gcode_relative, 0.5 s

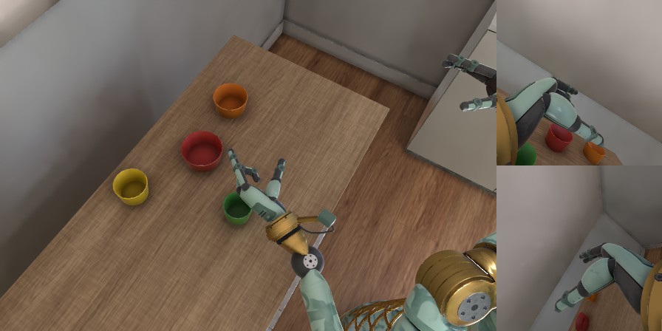R 347 86 1183, 30 94 14, 95 -29 -11, 81, tips 13 -10 103, 18 89 104, 3 90 105. L 375 390 1016, 97 -24 2, -22 -92 -33, 61, tips 13 11 103, 13 -89 104, 5 -36 62. Camera 8 517 1682, 47 -14 -87, -23 -97 3

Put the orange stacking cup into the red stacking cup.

T1 G91 G1 X-0.7 Y-0.7 Z0.3
T2 G91 G1 X36.2 Y1.2 Z-10.5 A0.8 B2.1 C3.1 S60.4
